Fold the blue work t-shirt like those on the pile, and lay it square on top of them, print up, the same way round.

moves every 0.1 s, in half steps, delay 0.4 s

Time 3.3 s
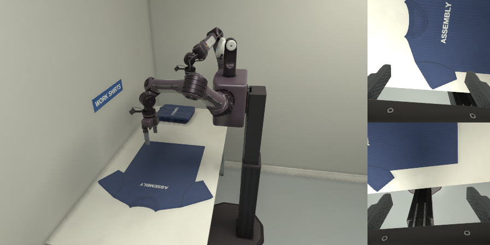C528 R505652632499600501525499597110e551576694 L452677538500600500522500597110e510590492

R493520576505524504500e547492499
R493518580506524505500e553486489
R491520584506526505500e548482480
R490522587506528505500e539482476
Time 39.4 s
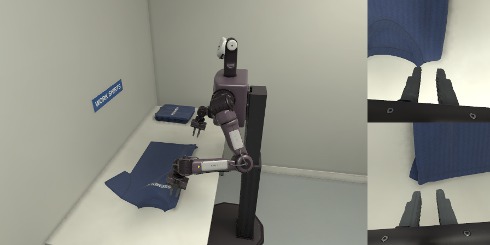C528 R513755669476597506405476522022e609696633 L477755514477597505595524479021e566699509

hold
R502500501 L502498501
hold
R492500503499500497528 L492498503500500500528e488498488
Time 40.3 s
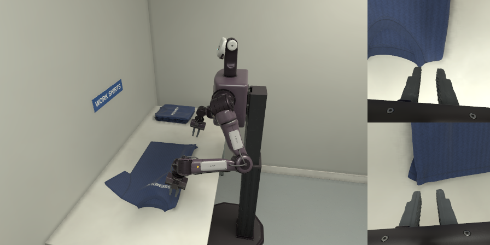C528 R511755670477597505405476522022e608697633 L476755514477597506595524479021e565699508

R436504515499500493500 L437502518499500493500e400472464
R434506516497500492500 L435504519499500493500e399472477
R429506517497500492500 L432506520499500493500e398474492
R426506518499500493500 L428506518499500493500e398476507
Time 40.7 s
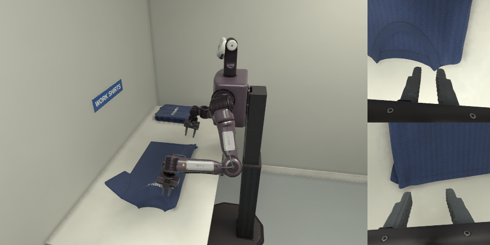C528 R500755672481598505404481522050e597704639 L465756517481598504596519478021e551695496

R428508518499500493500 L428506518497500492500e401478520
R431510517497500492500 L429508521497500492500e404478529
R432512516497500492500 L432510520499500493500e412476535
R434514516499500493500 L435512519499502493500e422482546
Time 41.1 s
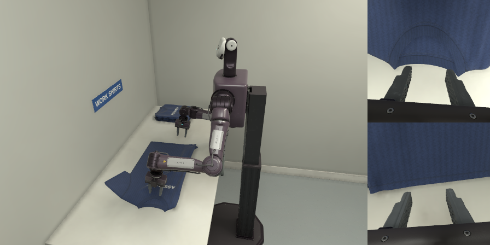C528 R484757675488599503403487522050e579710646 L449757521488599503597513478049e529689491

R438520516500500496500 L437516518498500495500
R442526513499500497500 L442522518499500497500
R446528513499500497500 L449526517499500497500
R453528512500500496500 L455528513499500497500
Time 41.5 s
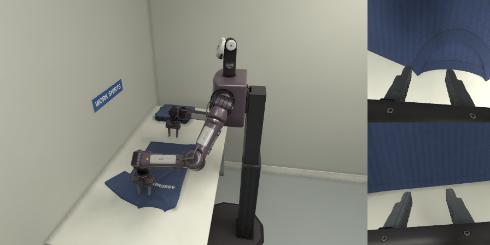C528 R468760679494600501403494522050e560710652 L433760525494600501597506478049e508684497

R461524509499500497500 L462526512499500497500
R468520508498500499500 L469522510499500497500
R480514506 L481512509
R494504504500500500500 L494502504
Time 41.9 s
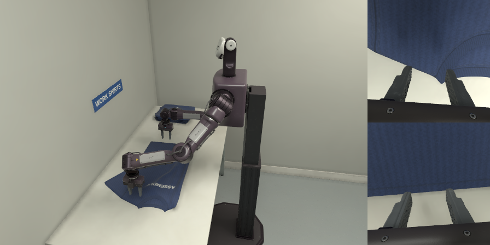C528 R455766682498600501403498522050e545706658 L420766528498600501597502478049e494681509

R502498501
hold
hold
hold
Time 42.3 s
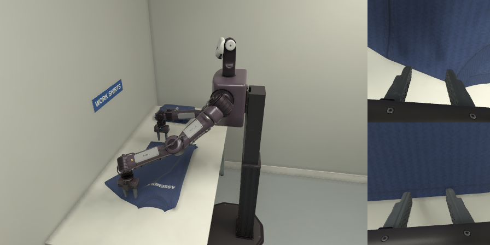C528 R448771683500600500403500522050e536702661 L413771530500600500597500478049e485677520

hold
L505496504
L506496505
hold
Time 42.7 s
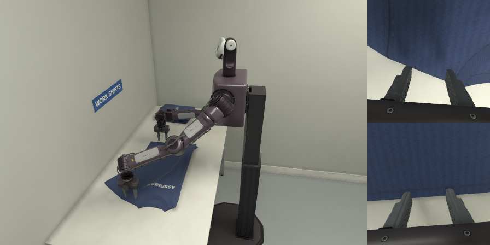C528 R448770683500600500403500522050e536702661 L413771530500600500597500478049e485677520

hold
hold
R503504499 L504502502
R502510501 L504506502
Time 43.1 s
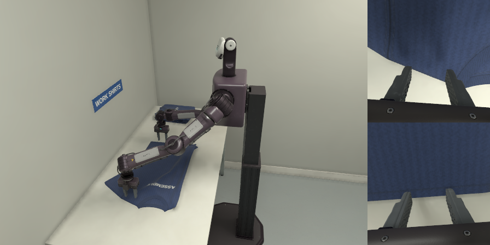C528 R448771683500600500403500522050e536702661 L413771530500600500597500478049e485677520

R502514501 L505510502
R504514502 L505512502
R502514501 L505516502
R502516501 L505514502
R504516502 L505514502
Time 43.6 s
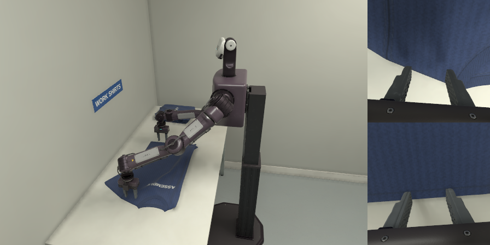C528 R448772683500600500403500522050e535702661 L413772530500600500597500478049e485677520

R504516502 L505514504
R502514501 L505510504
R502510501 L505506502
L506504501
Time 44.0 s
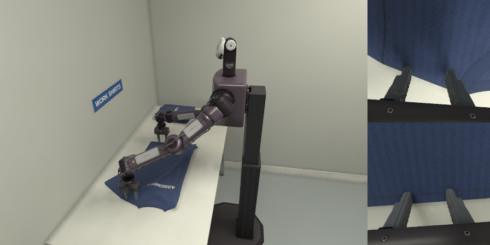C528 R448776683500600500403500522050e534701662 L413776531500600500597500478049e484677522

R504502500
hold
hold
hold
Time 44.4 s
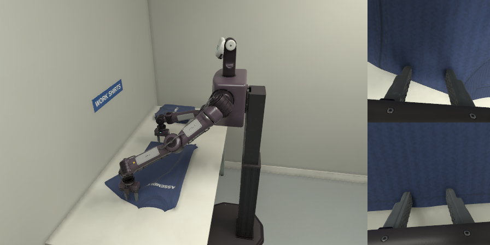C528 R448779683500600500403500522050e534701662 L413779531500600500597500478049e483677525

R504502500500500500497 L506500501498500499497
L506500501500500500496
L506500501500500500508
R504502500500500500508
R503504499500500500497 L504500500500500500497
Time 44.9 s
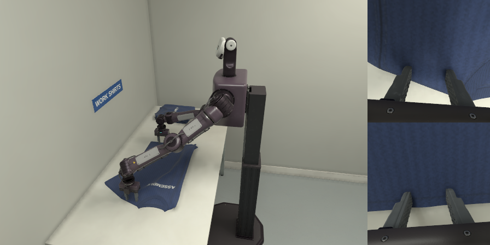C528 R448779683500600500403500522050e534701662 L413779531500600500597500478049e483677525

hold
hold
R504502500498500499508
R504502500498500499497 L506500501499500502497
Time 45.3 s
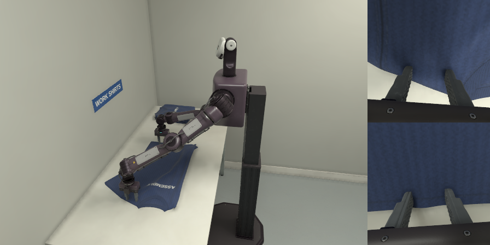C528 R448779683500600500403500522047e534701662 L413779531500600500597500477047e483677526

R504504500500500500500
R504502500 L506500501500500500497
hold
R504504502500500500497 L506500501500500500497
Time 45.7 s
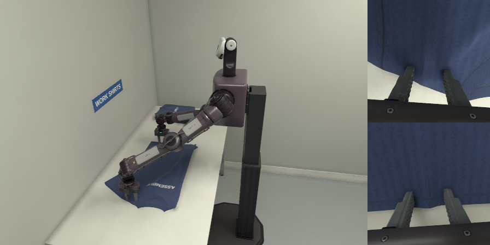C528 R448779683500600500403500522044e533701662 L413779531500600500597500477040e482676526

hold
R504502500500500500497 L506500501500498500497
hold
R504504500500500500497 L504500500500500500497
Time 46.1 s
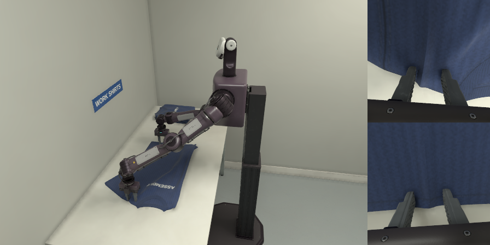C528 R448779683500600500403500522038e533701662 L413779531500600500597500477034e483677526

hold
R504502500498500499497 L506500501499500502497
hold
R503504499500500500497 L507500499500500500497
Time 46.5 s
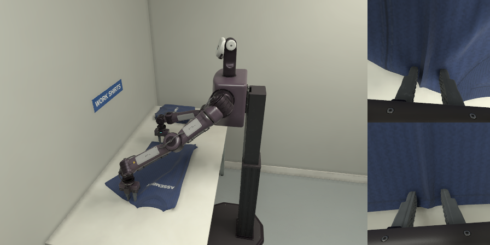C528 R448779683500600500403500522032e534701662 L413779531500600500598500478028e483677526

hold
R504502500500500500497 L506500501500500500497
hold
R504504500500500500497 L504500500500500500497
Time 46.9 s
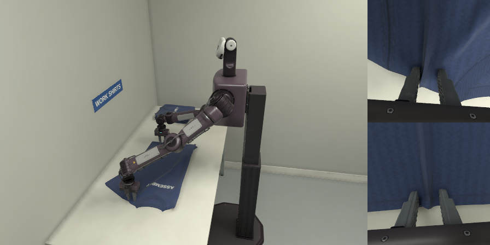C528 R448779683500600500403500522027e533701662 L413779531500600500597500477023e483677525

hold
R504502502500500500497 L504500500498498499497
hold
R504504502498500499497 L506500501499500502497
